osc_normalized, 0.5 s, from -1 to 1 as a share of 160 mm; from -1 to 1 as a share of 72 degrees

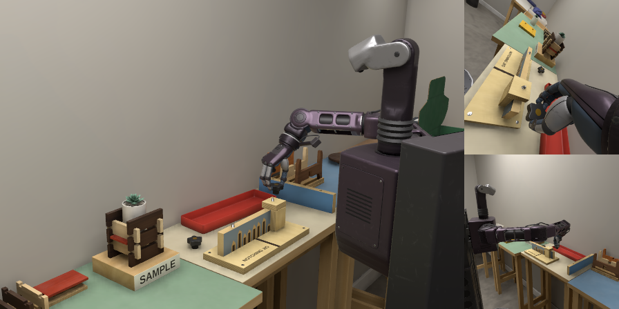R 549 -98 125, -1 0 -100, 5 100 0, 27, tips 12 18 105, 20 60 105, 5 54 104, -8 36 47, -18 35 43. Base. Camera -636 802 641, 81 -51 -28, -53 -85 1

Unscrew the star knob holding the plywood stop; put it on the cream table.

[0.334, -0.286, -0.481, 0.003, 0.000, -0.076, 0.72, 0.004, 0.033, -0.017, -0.002, -0.013, -0.007, -0.001, -0.012, -0.006, 0.000, 0.000, 0.000, 0.000, 0.000, 0.000, 0.000, 0.000, 0.000]
